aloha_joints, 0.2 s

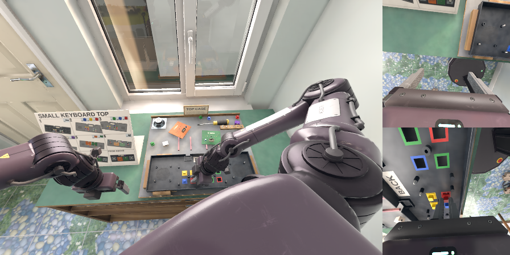R joints 69 73 -121 125 -22 -22 60, 310 -183 58, 21 35 -91, -86 50 0, 11. L joints 105 32 -121 114 -64 2 139, 404 123 174, 0 0 -100, -50 -86 0, 110. Torso joints 767. Base. Head -33 51. Camera 119 -43 733, 52 -34 -78, -55 -84 0
[1.825, 0.562, -2.118, 1.997, -1.111, 0.032, 2.428, 1.00, 1.201, 1.274, -2.114, 2.188, -0.388, -0.392, 1.042, 0.10, 0.767, 0.000, 0.000, 0.000, -0.580, 0.891]

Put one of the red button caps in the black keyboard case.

[1.825, 0.562, -2.118, 1.997, -1.111, 0.032, 2.428, 1.00, 1.187, 1.261, -2.116, 2.171, -0.371, -0.391, 1.034, 0.07, 0.767, 0.000, 0.000, 0.000, -0.580, 0.891]
